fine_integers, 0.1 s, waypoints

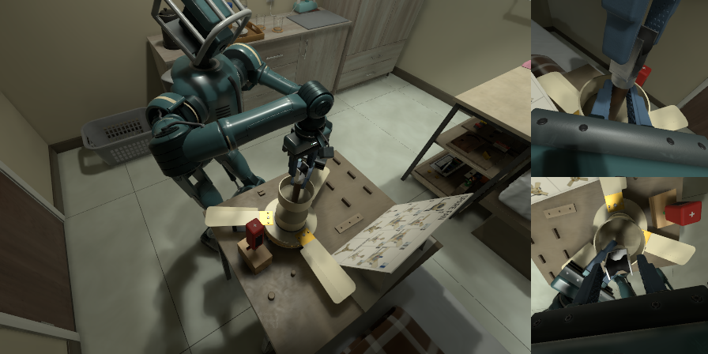R 469 -202 1116, 2 0 -100, -51 -86 -1, 50. L 470 -196 1043, 4 -95 -31, -100 -4 0, 22. Base. Camera 558 -655 1607, -25 59 -77, 90 44 4
46884,-20212,111605,-30231,8324,-237,5049,46971,-19613,104280,14758,-14135,10699,2200,0,0,0

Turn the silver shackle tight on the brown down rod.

46871,-20188,114434,-30222,8225,-102,5049,46946,-19637,104285,14703,-14014,10706,0,16,-74,1
